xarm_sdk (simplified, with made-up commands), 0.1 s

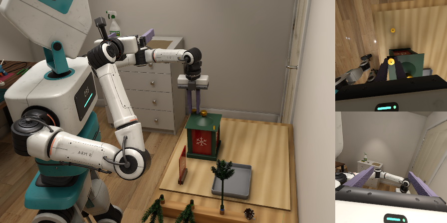R 311 111 606, 17 98 -7, 98 -16 9, 128. L 513 297 190, 0 0 -100, 99 -16 0, 22. Base. Camera 524 -964 924, -9 86 -50, 100 6 -7
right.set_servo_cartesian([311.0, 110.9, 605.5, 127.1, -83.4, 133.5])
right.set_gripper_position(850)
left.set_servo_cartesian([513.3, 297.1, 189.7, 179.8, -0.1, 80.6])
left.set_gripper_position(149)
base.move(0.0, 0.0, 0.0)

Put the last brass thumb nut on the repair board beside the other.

right.set_servo_cartesian([311.1, 110.7, 605.3, 127.1, -83.4, 133.5])
left.set_servo_cartesian([513.3, 297.0, 191.7, 179.8, -0.1, 95.6])
left.set_gripper_position(3)
base.move(-0.1, 0.0, 0.0)
